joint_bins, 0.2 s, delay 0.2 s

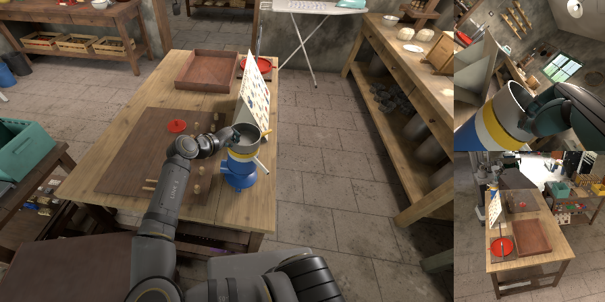R joints -98 84 -97 110 30 49 60, 484 88 241, 29 -38 -88, 51 -71 48, 0, tips 12 34 104, 17 45 105, 3 46 105. Torso joints 570. Base. Head -6 49. Camera 17 152 739, 66 -7 -75, -10 -99 0

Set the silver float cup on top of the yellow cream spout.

128 128 128 128 128 128 128 0 128 126 129 128 129 129 128 129 129 128 128 128 128 128 128
